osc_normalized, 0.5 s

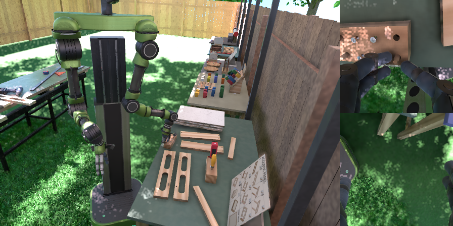R 424 -93 989, 33 9 -94, 92 -27 29, 126, tips 0 -75 146, 12 74 147, -12 74 147. L 47 387 840, -25 6 -97, 69 -69 -23, 12, tips 0 15 145, 12 -14 147, -12 -15 147. Base. Camera 1468 -78 1867, -84 29 -46, 30 95 6

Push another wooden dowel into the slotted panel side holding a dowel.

[0.001, -0.005, -0.001, 0.000, 0.000, 0.000, -1.00, 0.000, 0.000, 0.000, 0.000, 0.000, 0.000, 0.000, 0.000, 0.000, 0.004, -0.002, -0.002, 0.011, 0.001, 0.000, 0.77, 0.000, 0.006, 0.007, 0.000, 0.000, 0.000, 0.000, 0.000, 0.000, 0.000, 0.000, 0.000]
